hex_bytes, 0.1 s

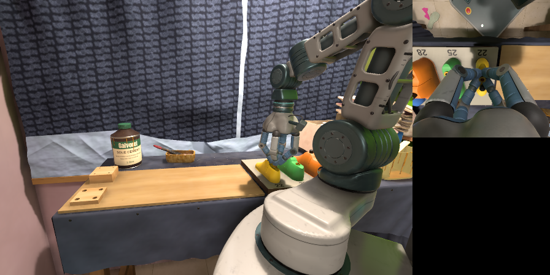R 235 227 584, 0 100 0, -82 0 58, 5, tips 0 -10 156, 12 0 156, 0 15 156, -12 0 156. Base. Camera 324, 0 25 97, 100 -1 0

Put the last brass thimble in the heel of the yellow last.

800800821800800800FFF8007FE80C800800800800800800800800800800800800
